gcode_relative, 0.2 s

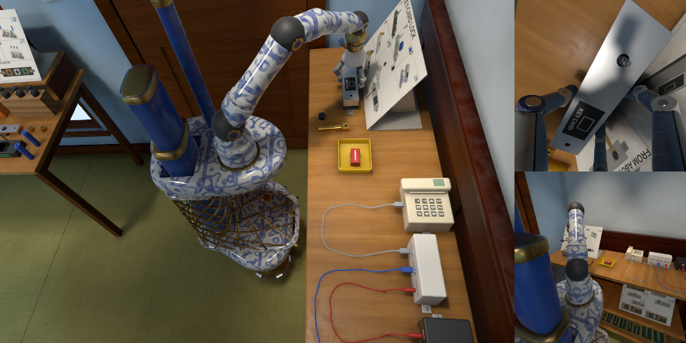R 486 330 53, 0 0 -100, 100 -1 0, 74, tips 0 -45 146, 37 23 147, -40 23 146. Base. Camera 362 -739 1097, -18 52 -84, 98 8 -16

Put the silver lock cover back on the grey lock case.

G91 G1 X0.2 Y0.2 Z-7.1 A0.0 B0.0 C0.0 S58.4
